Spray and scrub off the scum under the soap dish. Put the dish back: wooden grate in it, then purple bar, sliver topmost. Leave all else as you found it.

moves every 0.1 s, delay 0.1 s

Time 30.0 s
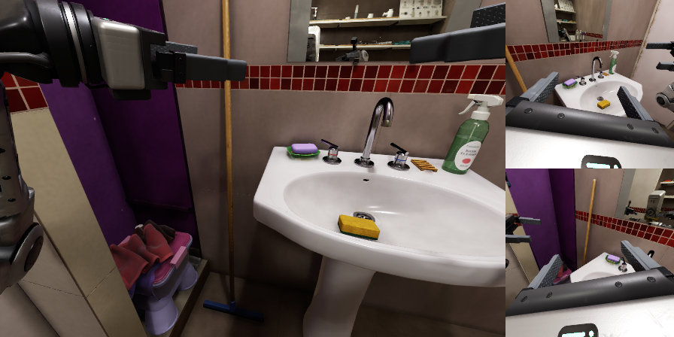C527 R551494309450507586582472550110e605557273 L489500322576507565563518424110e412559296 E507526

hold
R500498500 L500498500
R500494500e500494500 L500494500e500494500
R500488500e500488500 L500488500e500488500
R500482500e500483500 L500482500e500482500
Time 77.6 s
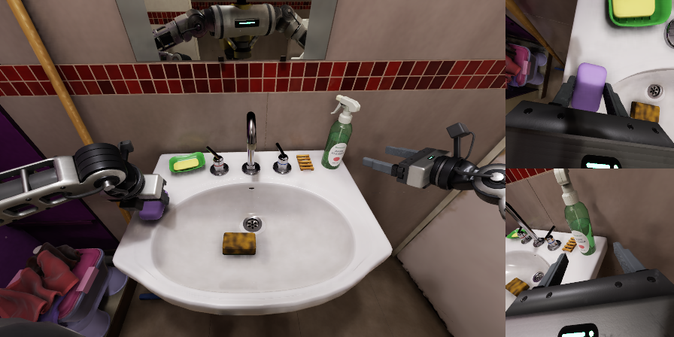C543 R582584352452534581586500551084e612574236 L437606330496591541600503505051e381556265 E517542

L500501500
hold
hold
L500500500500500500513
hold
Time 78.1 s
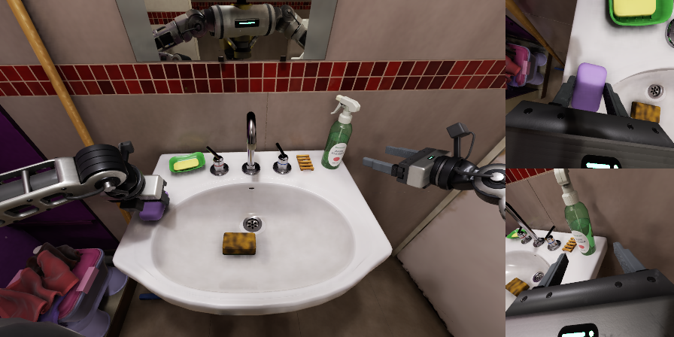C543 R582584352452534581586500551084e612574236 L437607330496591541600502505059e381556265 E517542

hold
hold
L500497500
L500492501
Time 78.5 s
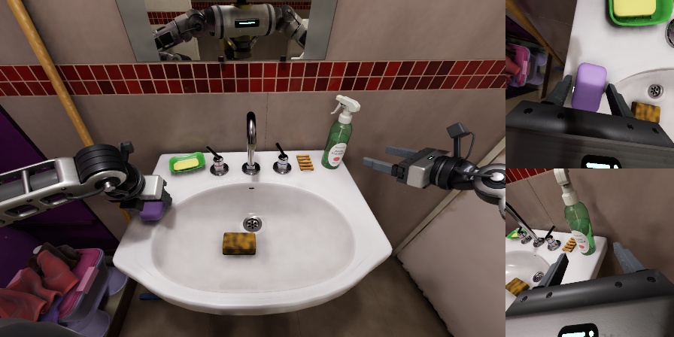C543 R582584352452534581586500551084e612574236 L437606330496591541600502505064e381556265 E517542

L501485507500499500500
L503478516500497501500
L506478529500493501500e522529526
L510483541500491501500e536538537
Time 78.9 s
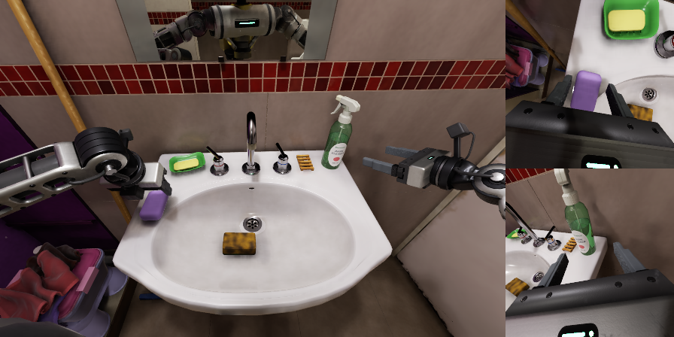C543 R582584352452534581586500551084e612574236 L439598339492591540599503512064e385560271 E517542

L514489548500489501530e542531543
L514493550501489502500e539512544
L513497549501490502500e532496541
L510501546501491502500e529493534
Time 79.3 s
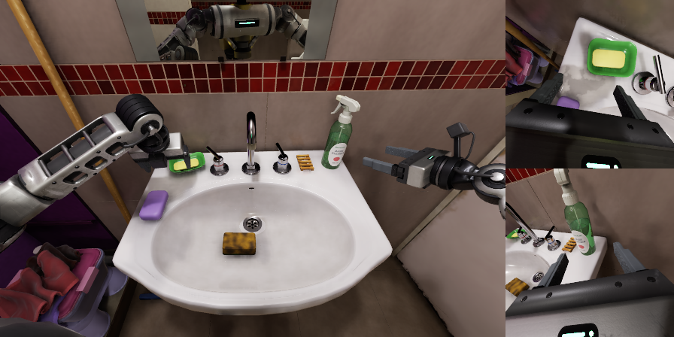C543 R582584352452534581586500551084e612574236 L444595360484591538596506526094e402567289 E517542

L508503540501492501500e525492527
L506504529501494501500e517492518
L503502518
L501501508501499500500
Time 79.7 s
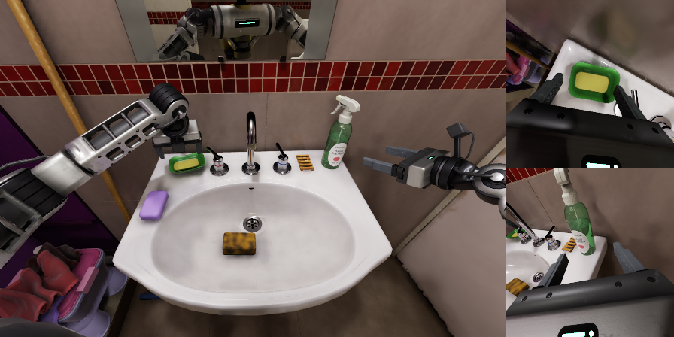C543 R582584352452534581586500551084e612574236 L446597370480591537594508533094e410565298 E517542

hold
hold
L498507500
L498514501
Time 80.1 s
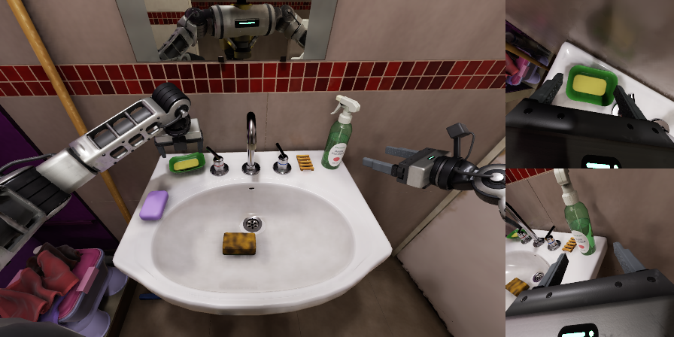C543 R582584352452534581586500551084e612575236 L446598371480590538594507533094e410565298 E517542

L498517501500499500500
L499516501
L498514500
L498511500
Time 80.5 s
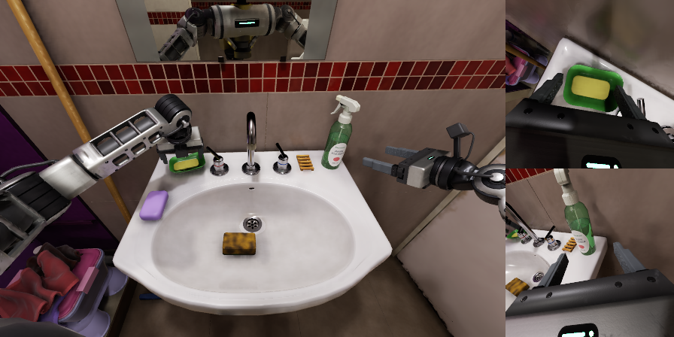C543 R582584352452534581586500551084e612575236 L445604371480590537594507534094e410567297 E517542

L497508499
L497507499500500500493
hold
L499504500500500500492
